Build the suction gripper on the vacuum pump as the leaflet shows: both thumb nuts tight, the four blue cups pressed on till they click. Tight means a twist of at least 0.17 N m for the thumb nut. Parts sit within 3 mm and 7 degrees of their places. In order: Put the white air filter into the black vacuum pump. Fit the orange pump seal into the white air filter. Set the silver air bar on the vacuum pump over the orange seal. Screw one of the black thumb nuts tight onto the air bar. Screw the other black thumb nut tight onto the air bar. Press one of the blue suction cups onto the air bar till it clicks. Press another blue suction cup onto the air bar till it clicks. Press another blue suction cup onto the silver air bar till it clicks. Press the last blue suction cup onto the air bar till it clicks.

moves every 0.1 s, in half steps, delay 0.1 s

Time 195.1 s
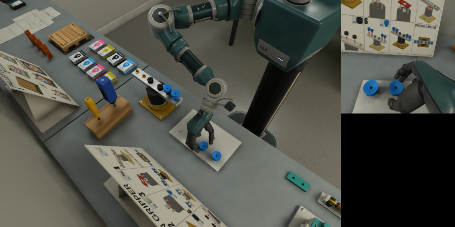C555 R520681337521588458411500455046t515516624i524577625m506577625r490540566l478539559e485610430

hold
Rt500505500i500495500m500496500
hold
Ri500495500m500496500
Rt500504500i500495500m500496500
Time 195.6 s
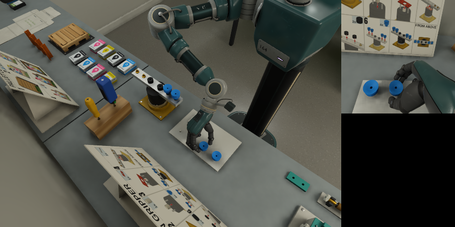C555 R520681337521588458411500455038t515520624i524573625m506574625r490540566l478539559e485611430

Ri500495500m500496500
Rt499503500i500495500m500496500
Rt499503500i500495500m500496500
Rt500504500i500495500m500496500
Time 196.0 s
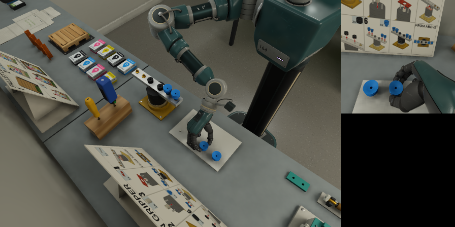C555 R520681337521588458411500455030t515523624i524568625m506569625r490540566l478539559e485611430

Rt500499500i499500500m500496500
Rt500501500i499499500m500501500
Rt501513497i499493498m500496498r500501499l501500499
Rt502525493i499487496m500491496r500500497l501500497
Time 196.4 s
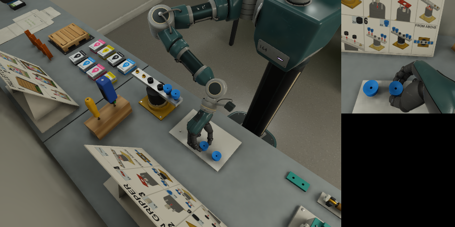C555 R520681337521588458411500455029t515523624i524566626m506567625r490540566l478539559e485611430

Rt503531489i498484494m500486494
Rt503529490r500500497
Rt503528490i497484495m499486495r500500497l500500498
Rl500500498
